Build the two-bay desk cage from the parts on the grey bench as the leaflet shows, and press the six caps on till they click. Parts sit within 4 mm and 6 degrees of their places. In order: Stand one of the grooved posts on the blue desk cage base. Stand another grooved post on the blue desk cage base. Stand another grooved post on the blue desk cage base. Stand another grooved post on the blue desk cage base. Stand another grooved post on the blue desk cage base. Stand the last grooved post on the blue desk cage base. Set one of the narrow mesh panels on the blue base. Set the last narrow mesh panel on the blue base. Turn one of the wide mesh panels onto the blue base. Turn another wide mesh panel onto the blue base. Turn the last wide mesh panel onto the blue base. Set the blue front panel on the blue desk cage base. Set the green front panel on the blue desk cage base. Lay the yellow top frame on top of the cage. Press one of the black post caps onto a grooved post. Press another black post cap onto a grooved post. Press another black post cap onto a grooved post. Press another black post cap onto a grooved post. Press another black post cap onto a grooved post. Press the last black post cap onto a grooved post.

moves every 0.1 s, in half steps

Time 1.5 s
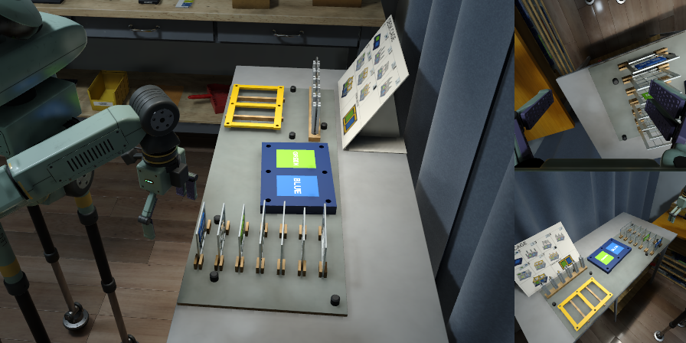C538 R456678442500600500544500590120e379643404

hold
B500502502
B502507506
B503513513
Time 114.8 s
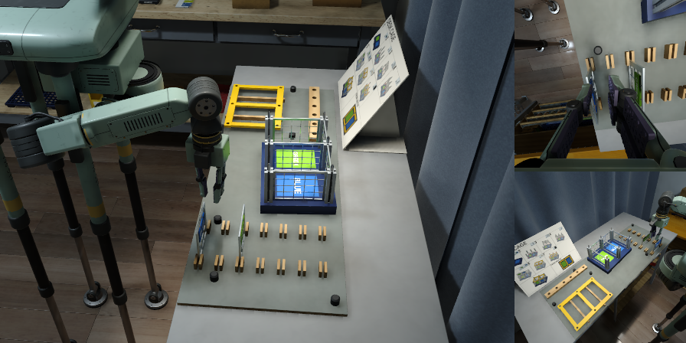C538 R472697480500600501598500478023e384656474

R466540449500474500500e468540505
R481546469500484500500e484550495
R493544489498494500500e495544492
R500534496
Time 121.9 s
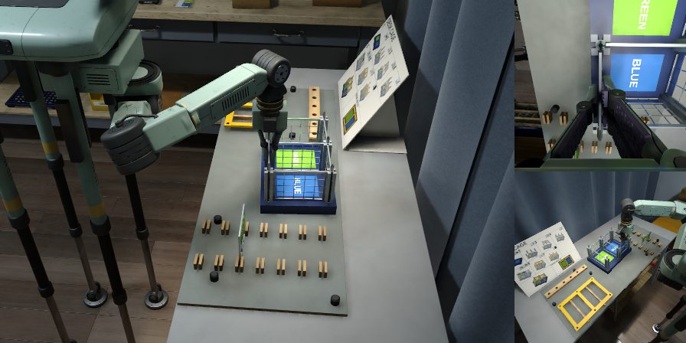C538 R508700521500600501600500498003e436654467

R500514500498500498517
R500506500
hold
hold
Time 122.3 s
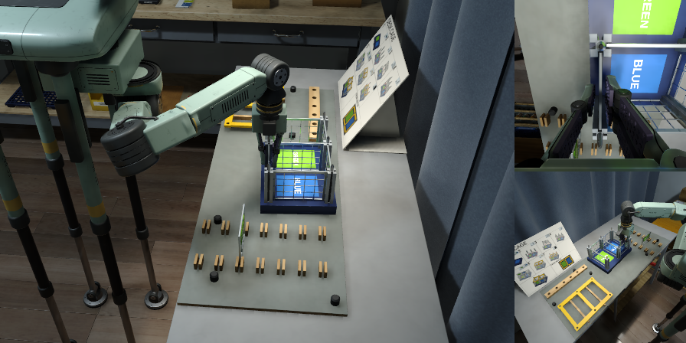C538 R508702521501600500600499498018e436655467

hold
hold
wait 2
R500486500
R498466496
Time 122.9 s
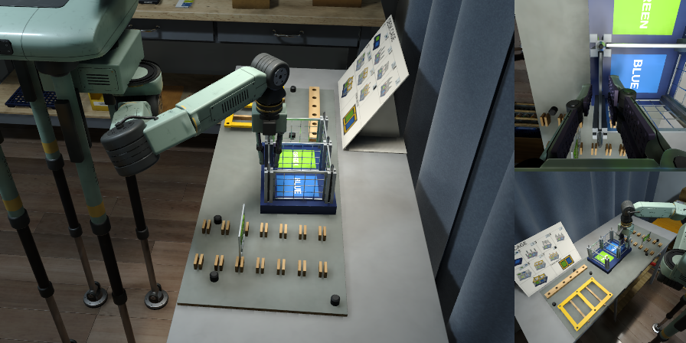C538 R508700521501600500600499498023e436654467

R495446486
R492436471500502502500
R484446449
R476464428500504502500
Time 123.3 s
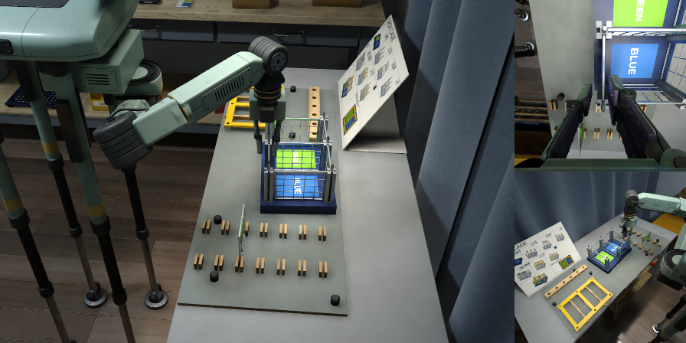C538 R506688514500600501600500497023e432651468

R471488414e439510493
R470506406498504500500e426496500
R470518402498504500500e428500502
R468526404e438520497
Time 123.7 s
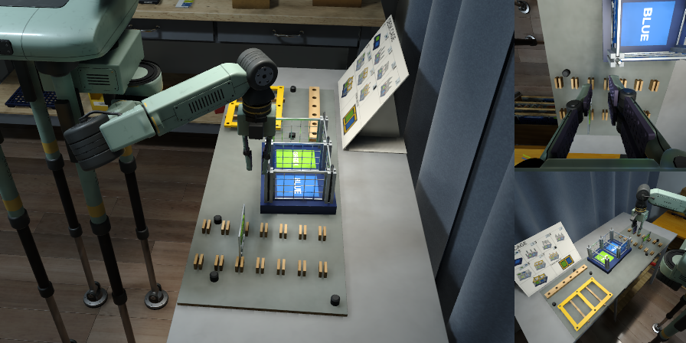C538 R500687497500600500600500494023e417652467

R470536406500502500500e442516501
R472542410498504500500e444502507
R473548422498504500500e456512504
R479554438
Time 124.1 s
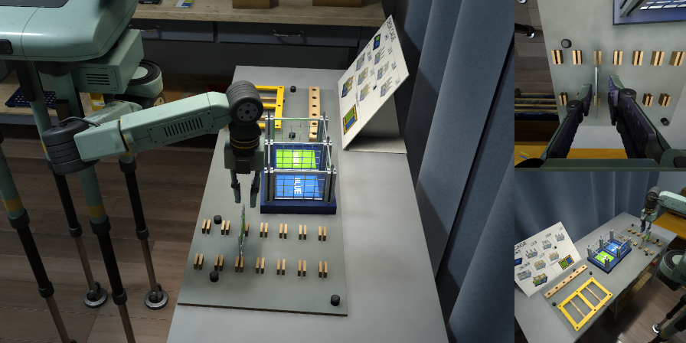C538 R493697475500600501600500492023e405655467

R489554461
R497550484
R500538498
R498522500
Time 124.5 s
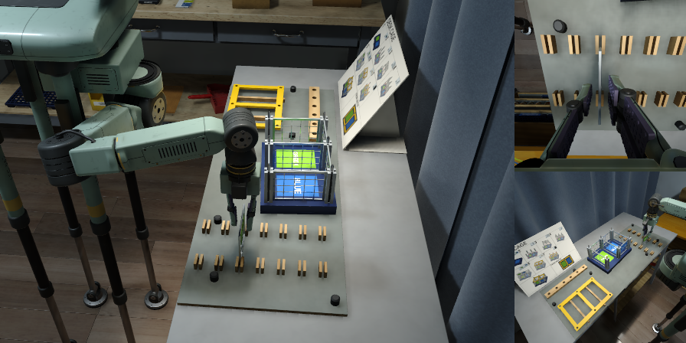C538 R491708470500600500600500492023e402661466

R500510500
hold
hold
hold
R500500500500502500477
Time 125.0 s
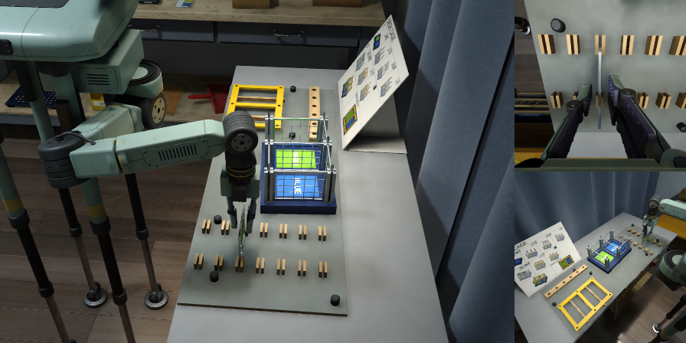C538 R491709470500600500600500492023e402662466

R500502500
hold
hold
hold
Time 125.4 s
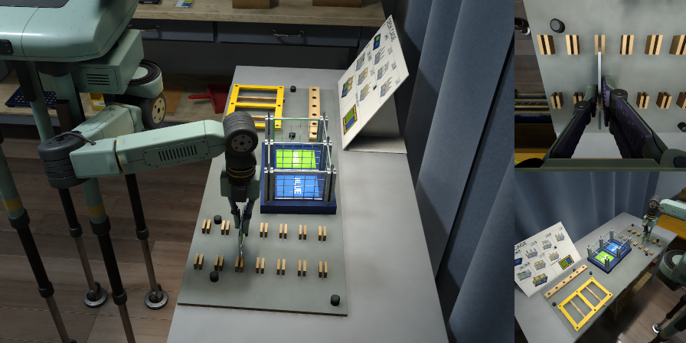C538 R491709470500600500600500491004e402662466

hold
hold
hold
R500486500
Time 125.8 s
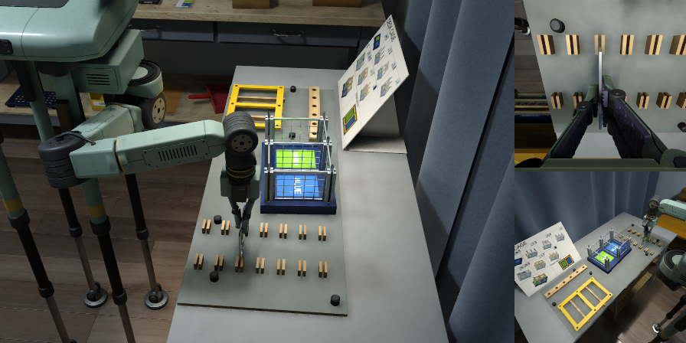C538 R491709470500600500600500491003e402662466

R500472500
R500466502
R500468502
R500478500
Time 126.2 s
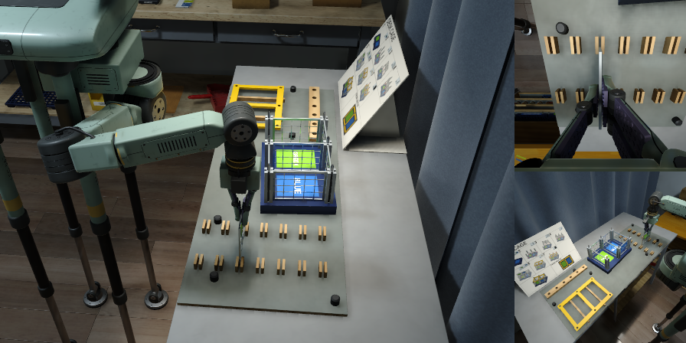C538 R491703470500600500600500491003e403659467

hold
R500500500
hold
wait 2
R500484500
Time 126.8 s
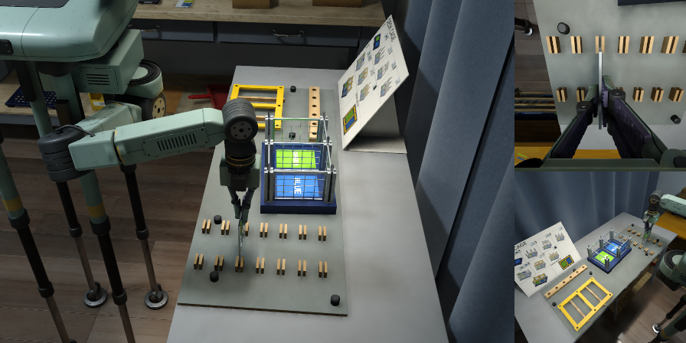C538 R491702470500600500600500491003e403658467

R500462502
R503436512
R504420524500498502500
R510412543
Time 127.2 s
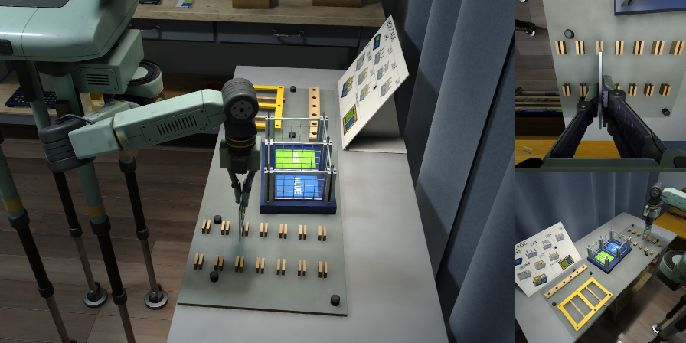C538 R492689473500600500600500492003e405652469

R513420561
R517432579502498500500e537470507
R519448589e548492498
R522462595504498500500e558500495
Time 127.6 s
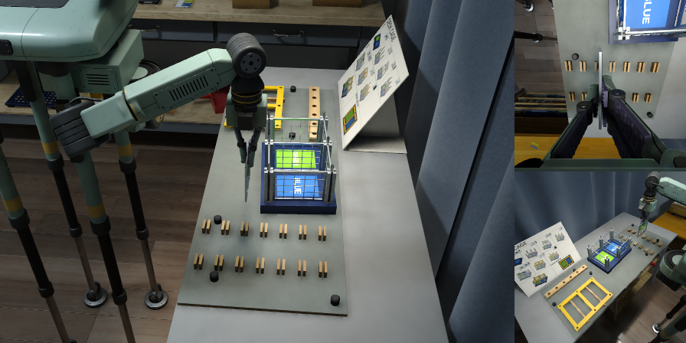C538 R495673489500600501600500493003e413645470

R522474600e564500497
R523482604502496500500e566496500
R523488604502496500500e569494504
R523492606504498500500e571490510
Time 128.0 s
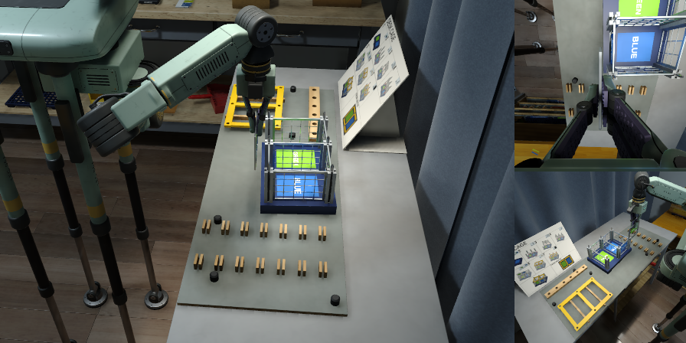C538 R500669512500600502600500495003e428644470

R523494606504498500500e572486516
R523494604e572482522
R522496600504498498500e572484526
R520498593504496500500
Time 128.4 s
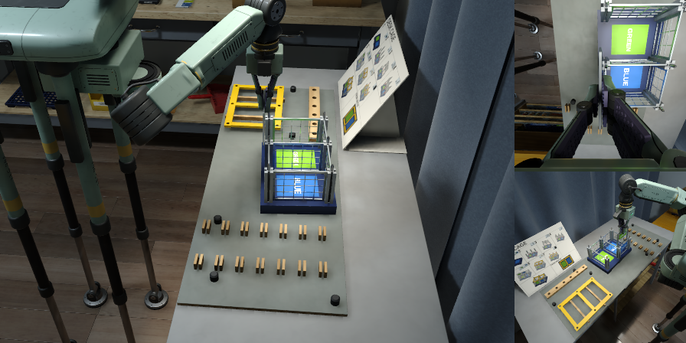C538 R505667535500600503600500496003e444640475

R517502581
R513504561
R509510539502500498500
R505522518
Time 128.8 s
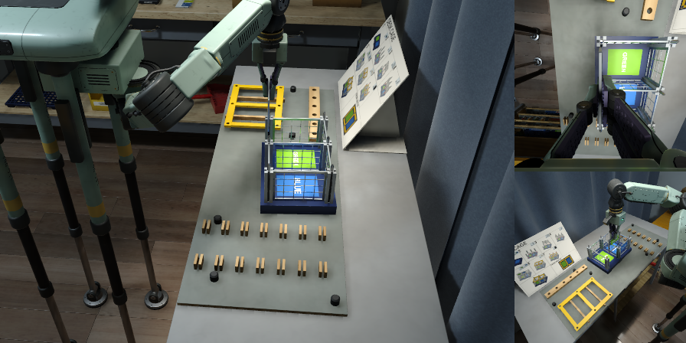C538 R508668548500600504600500498003e453636481

R502532506
R500530500
R500522498
hold
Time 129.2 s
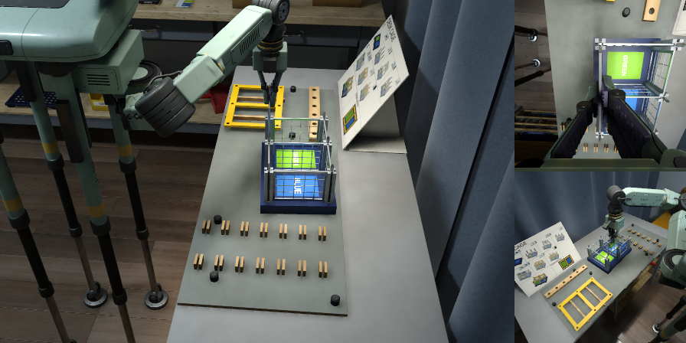C538 R508674550501600505600499498003e454639479

R500502500
hold
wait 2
R500502500
R500506502
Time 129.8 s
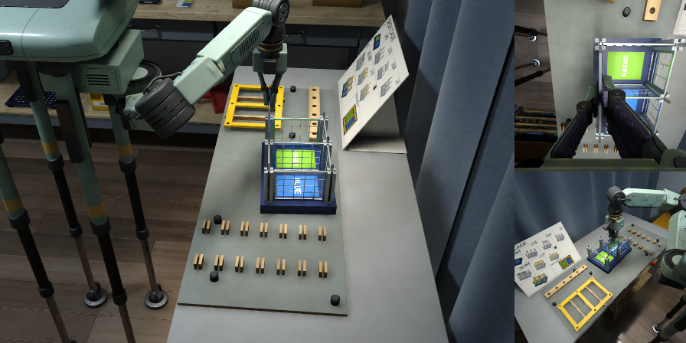C538 R508675550501600505600499498003e454639479

R500508500
R500508496
R500508496
R500510496
